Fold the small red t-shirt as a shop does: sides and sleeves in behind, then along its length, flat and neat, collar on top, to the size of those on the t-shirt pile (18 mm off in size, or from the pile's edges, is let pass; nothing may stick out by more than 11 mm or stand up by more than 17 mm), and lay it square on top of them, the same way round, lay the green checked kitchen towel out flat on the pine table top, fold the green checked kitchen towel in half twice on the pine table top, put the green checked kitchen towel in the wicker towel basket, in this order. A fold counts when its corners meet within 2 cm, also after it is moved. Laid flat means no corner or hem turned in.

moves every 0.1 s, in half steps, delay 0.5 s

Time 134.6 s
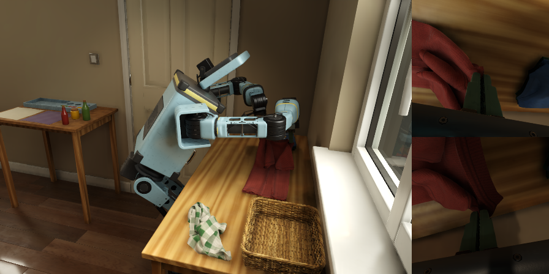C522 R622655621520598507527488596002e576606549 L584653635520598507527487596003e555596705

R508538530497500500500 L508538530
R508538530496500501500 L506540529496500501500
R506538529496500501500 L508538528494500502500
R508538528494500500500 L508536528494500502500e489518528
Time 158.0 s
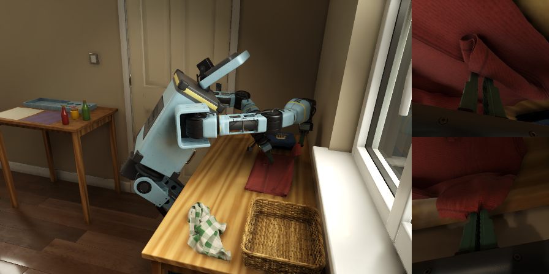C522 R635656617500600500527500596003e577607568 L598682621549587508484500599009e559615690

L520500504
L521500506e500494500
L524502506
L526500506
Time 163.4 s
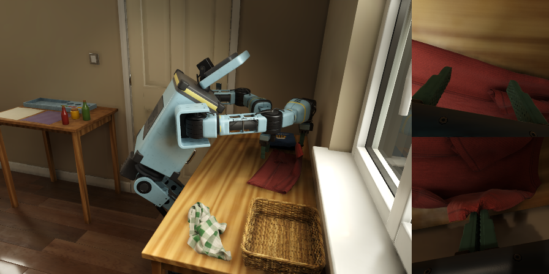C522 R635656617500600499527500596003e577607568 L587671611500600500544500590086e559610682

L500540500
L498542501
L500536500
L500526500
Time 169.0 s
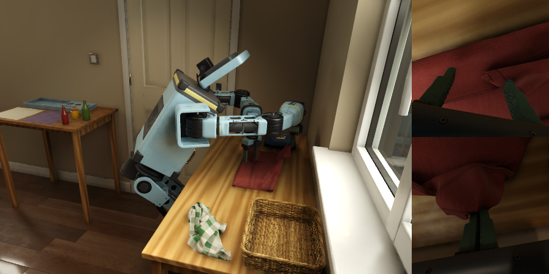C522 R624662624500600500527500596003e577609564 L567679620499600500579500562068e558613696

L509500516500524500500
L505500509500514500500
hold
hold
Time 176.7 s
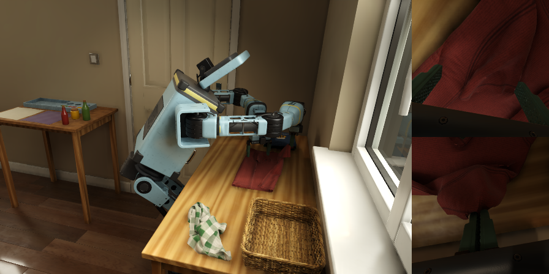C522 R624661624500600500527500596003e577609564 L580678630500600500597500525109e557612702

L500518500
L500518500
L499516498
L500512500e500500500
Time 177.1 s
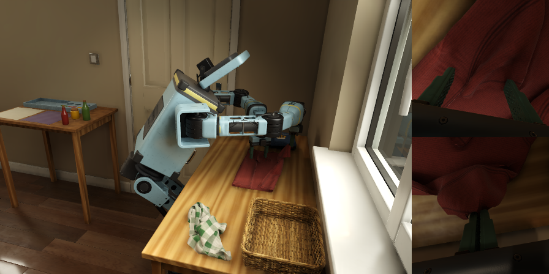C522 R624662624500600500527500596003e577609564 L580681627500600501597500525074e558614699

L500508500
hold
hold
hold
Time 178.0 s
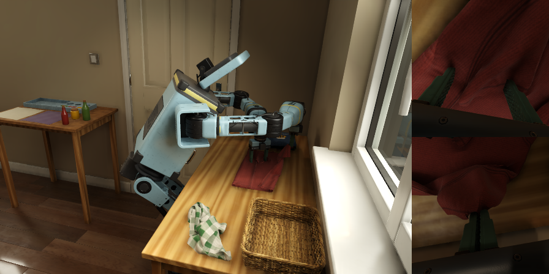C522 R624661624500600500527500596003e577609564 L580685627500600500597499525074e558616699

L508504503500498500505
L508504503
L508506503500500500505
L507504502
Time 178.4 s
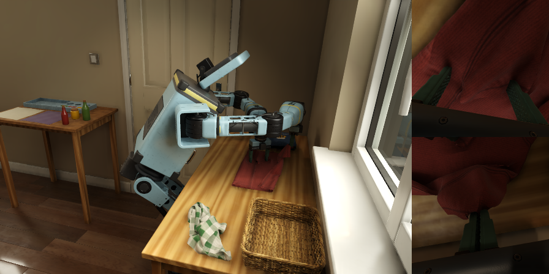C522 R624662624500600500527500596003e577609564 L581685627501600500597499524088e558616699

L504504502
hold
hold
hold
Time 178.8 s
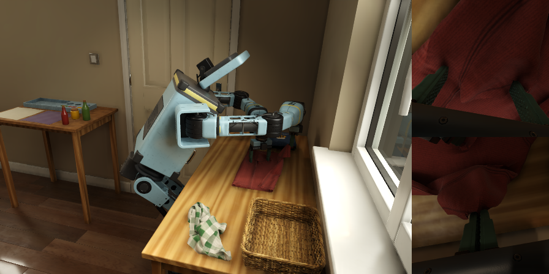C522 R624661624500600500527500596003e577609564 L582685627500600500597500525098e558616699

hold
hold
hold
hold
L501494502
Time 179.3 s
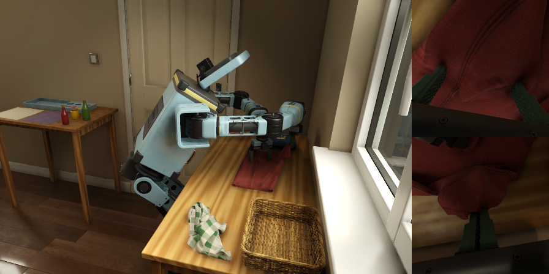C522 R624661624500600500527500596003e577609564 L582685628500600500597500525098e558616699

L501482502
L501474502
L501470502500500500493
L500470506500496500500
L498472513500492500489
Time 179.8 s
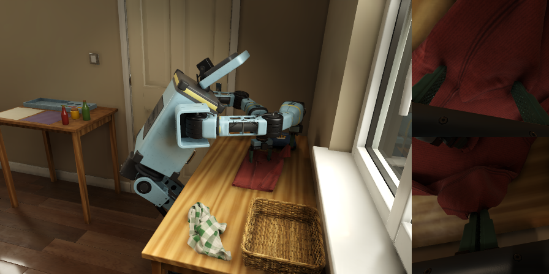C522 R624662624500600500527500596003e577609564 L582685628500600500597500525098e558616699

L495472525500484500500
L494472536501478502492e492476536
L494474545501474502500e490478540
L492474552500470500493e486484549
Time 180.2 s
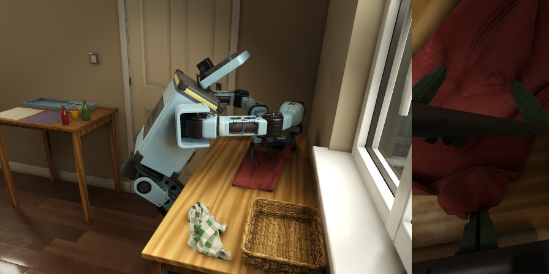C522 R624662624500600500527500596003e577609564 L583679628500600500597500525091e558613700

L490478556498468501500e482482555
L491480558498468501492e480486554
L491484558501468502500e479492552
L490488556501470502495e478492548
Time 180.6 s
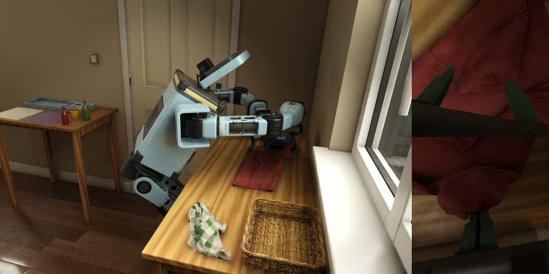C522 R624662624500600500527500596003e577609564 L581672636500600500591500541075e556608707

L493488556500474500500
L494494561500476500495
L494496566501476502500
L493494569501474502495
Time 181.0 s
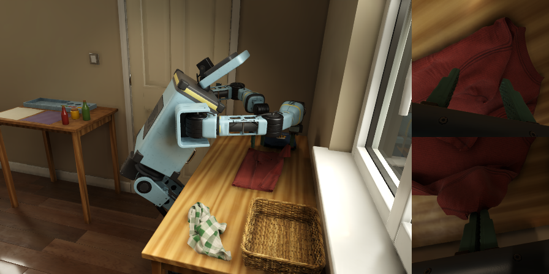C522 R624662624500600500527500596003e577610564 L579668647500600500580500560060e552606720

L493496572500474500500
L495496573500474500495e456494556
L495496573500476500500e455494552
L495496571500476500495e457496545
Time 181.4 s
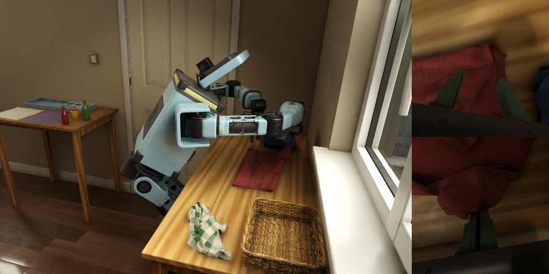C522 R624662624500600500527500596003e577609564 L578666662499600500565500576050e545604731

L496498566500476500500
L495498562501476502495
L496498554501478502500
L497498542500482500500
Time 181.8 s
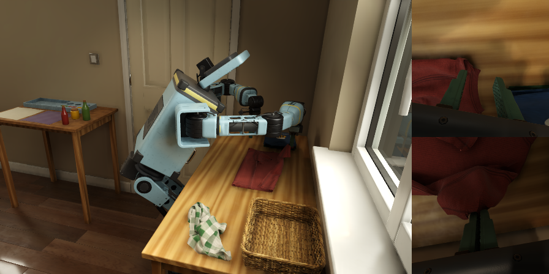C522 R624662624500600500527500596003e577609564 L576665678500600500548501588040e536604743

L497500524502488499500
hold
L500500500
hold
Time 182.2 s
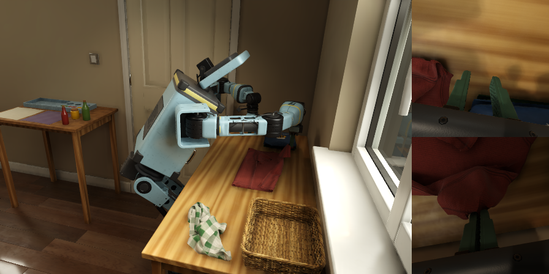C522 R624662624500600500527500596003e577609564 L575664691499600500534501594030e527604751

hold
R493494501500500497500
R487490500499500496500
R483486502499500496500
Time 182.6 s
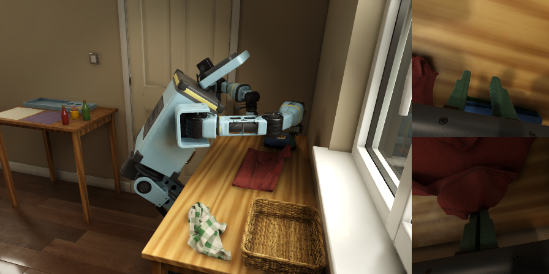C522 R624662624500600500527500596003e577609564 L575664695500600500526500596030e525604753

R479484503498500494500
R477486501498500494500
R476490502498500494500
R474492504499500493500
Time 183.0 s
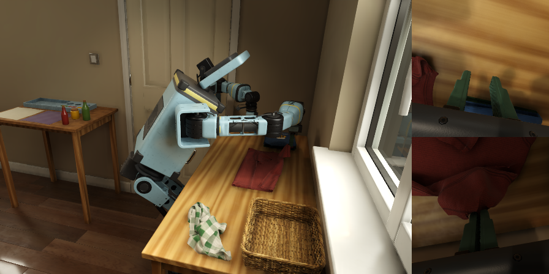C522 R623660624502600499527500596003e577609563 L575664695500600500527500596030e525604753

R471494504498500491500
R469496503497500490500
R467498505495500488500
R467498505497500487500e499488493
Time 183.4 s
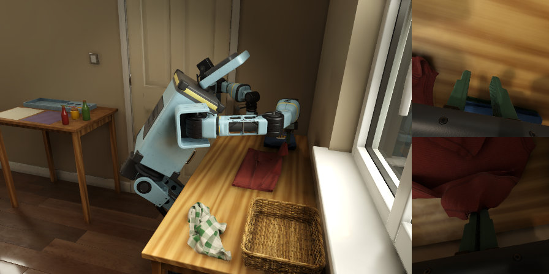C522 R618657625506600498527500596003e577607560 L575664695500600500527500596030e525604753

R467498505497500487500e498484491
R467502505498500489500
R467506505497500487500
R467512505495500488500
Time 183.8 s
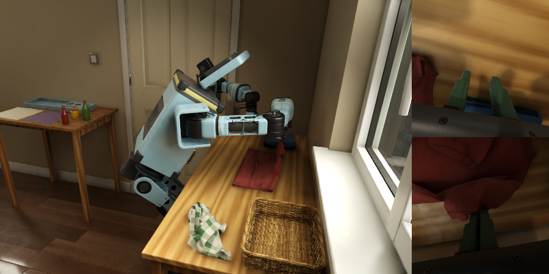C522 R611656626514599495527501596003e577606557 L575664695500600500527500596030e525604753

R467514505495498488500
R469516503497498487500
R470518505497500487500
R473520505497500487500
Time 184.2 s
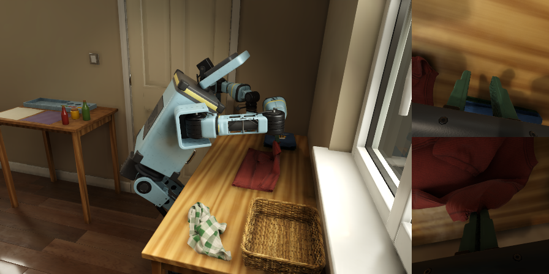C522 R603657627524597493527500596003e577603556 L575664695500600500527500596030e525605753

R474522504497500487500
R474524504497500487500
R476526502495500485500
R480526504497500487500
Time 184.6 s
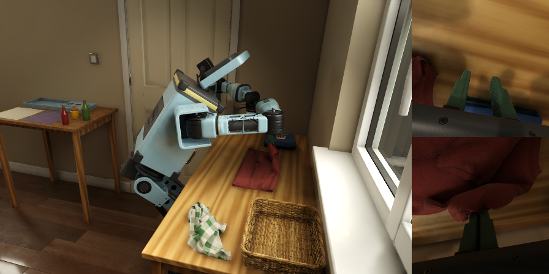C522 R596661628535593490527500596003e577604558 L575664695500600500527500596030e525605753

R483528504498500489500e500506521
R489526502498500489500
R490524501497500490500
R490526501497500490500
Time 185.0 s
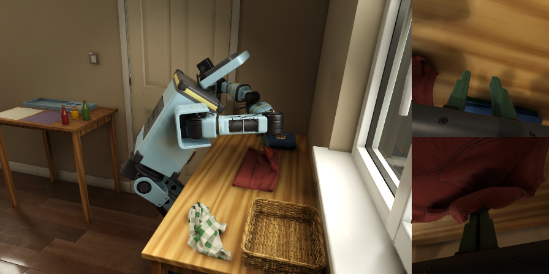C522 R590666629545589487527500596003e577606561 L575664695500600500527500596030e525605753

R491526502498500491500
R494524502498500491500
R496522501498500491500
R494520500498500491500
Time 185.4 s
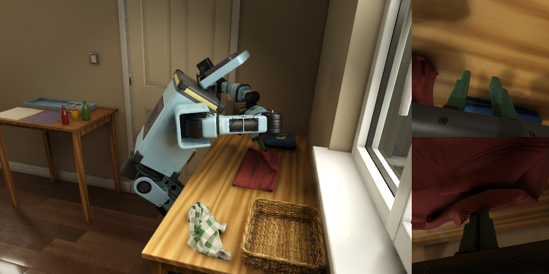C522 R588671630551585486527500596003e577608565 L575664695500600500527500596030e525604753

R496516501499500493500
hold
hold
R500500500
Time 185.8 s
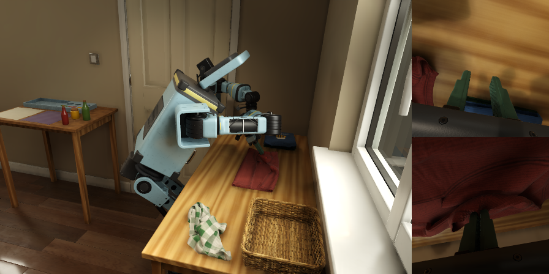C522 R586677630557581484527500596003e577611569 L575664695500600500527500596030e525604753

hold
hold
R498502504499500498500
R495504510497500497500
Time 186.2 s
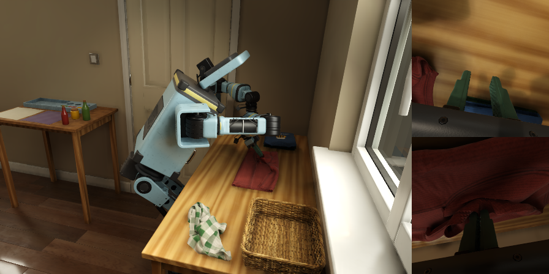C522 R586679630559579484527500596003e577613571 L575664695500600500527500596030e525604753

R493504514499500496500
R493504514499500496500
R495504515498500494500
R493504517498500494500e497498524
R493504514499500496500e495500522
R496502511500500497500e498500513
R497502505
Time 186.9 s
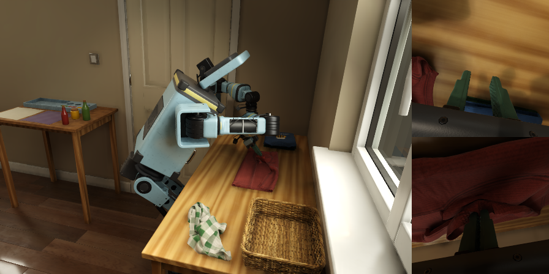C522 R585680632561577483527500596003e576614575 L575664695500600500527500596030e525604753

hold
hold
R500500500499500498500
hold
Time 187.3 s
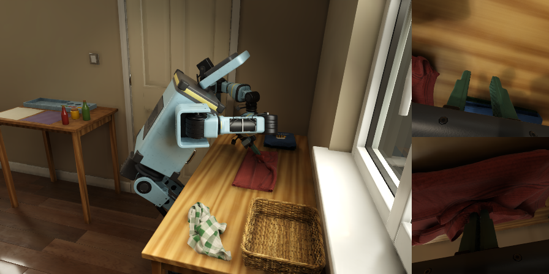C522 R583681636564575482527500596003e575614579 L575664695500600500527500596030e525604753

hold
hold
hold
hold
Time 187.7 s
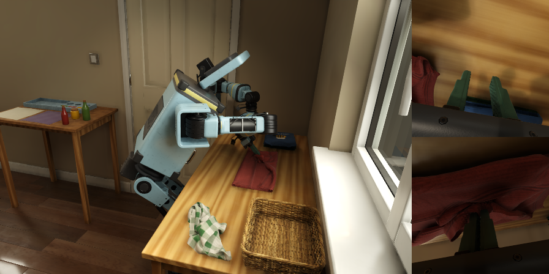C522 R583681636564574482527500596003e575614580 L575664695500600500527500596030e525604753

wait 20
R500500500500500500510
hold
hold
hold
hold
hold
hold
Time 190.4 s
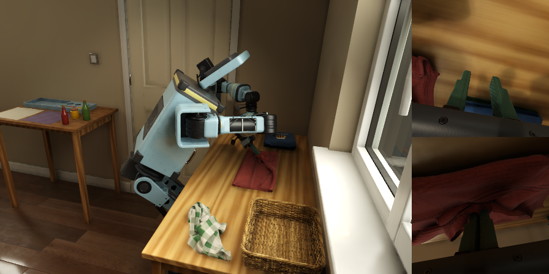C522 R583681636565574481527501596013e575614580 L575664695500600500527500596030e525604753

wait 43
R500500500500500500513
hold
R500500500500500500504
R497498503501500502500
R490496503501500504500
R481492506502500509500
R475486508503500513503e500486500
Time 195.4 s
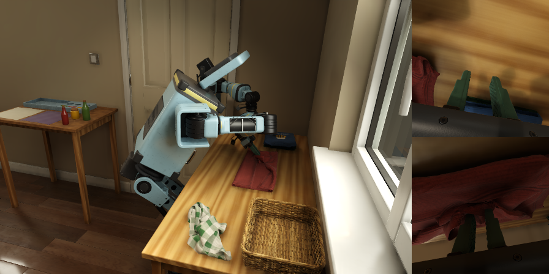C522 R583681636565574481527501596026e575614580 L575664695500600500527500596030e525604753

R475482508503500513500e500480500
R478480508503500513500e502482496
R487482506505500515500
R495480504504500517500
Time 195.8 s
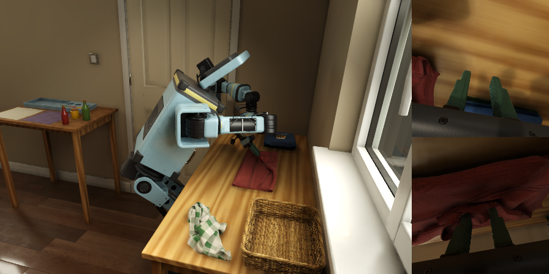C522 R581680637562576482527500596027e575614580 L575664695500600500527500596030e525604753

R503478503504500517500
R507476505504500517503
R508474506506500519500
R510472505505500522500
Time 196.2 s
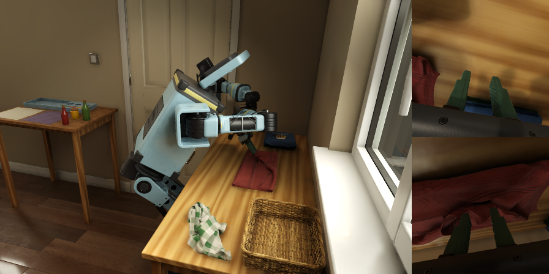C522 R576676638555582484527500596030e575611579 L575665695500600500527500596030e525605753

R510472505505500522500
R510472505505500522500
R510474505504500520500
R510476505506500519500e501492486
